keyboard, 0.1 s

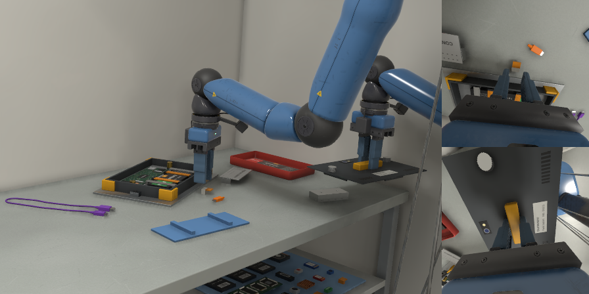R 381 363 1530, 0 100 0, 63 0 -77, 21. L -19 414 1505, 0 100 0, -35 0 -94, 28. Base. Camera 1317, 1 22 98, 100 -6 0

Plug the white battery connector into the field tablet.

R> x21 L> f4
